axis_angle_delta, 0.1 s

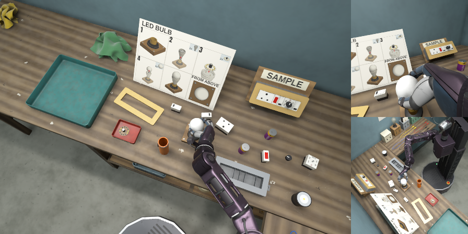R 579 230 131, 13 76 -64, 99 -17 0, 50, tips 13 13 104, 20 76 107, 5 76 105, -9 35 47, -18 35 43. Base. Camera 273 73 980, 30 26 -92, 67 -74 1

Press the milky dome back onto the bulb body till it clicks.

position: 0.0 0.1 -0.5; rotation: -0.25 0.13 0.96 0.1; gripper: 3.6; thumb: 0.1 2.1 -0.5; index: 0.0 -0.4 0.0; middle: 0.0 -1.7 -0.3; ring: 0.0 -0.1 0.0; little: 0.0 0.0 0.0
base: 0.0 0.0 0.0
